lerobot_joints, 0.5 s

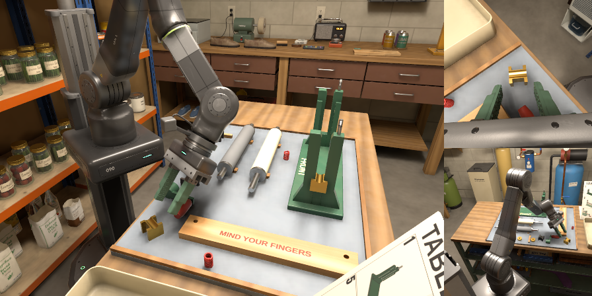R joints -12 46 94 -45 60 -47, 560 -83 74, -2 -63 -78, -100 3 0, 48. Torso joints 470. Base. Camera 1025 -314 468, -68 56 -47, 64 77 -1
{"j1.pos": -11.8, "j2.pos": 45.8, "j3.pos": 93.8, "j4.pos": -45.0, "j5.pos": 60.2, "j6.pos": -46.6, "grip.pos": 43, "t1.pos": 469.7, "forward.pos": 0.0, "left.pos": 0.0, "turn_left.pos": 0.0}

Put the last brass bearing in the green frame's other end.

{"j1.pos": -10.6, "j2.pos": 46.7, "j3.pos": 94.8, "j4.pos": -46.6, "j5.pos": 58.2, "j6.pos": -45.9, "grip.pos": 43, "t1.pos": 469.7, "forward.pos": 0.0, "left.pos": 0.0, "turn_left.pos": 0.0}
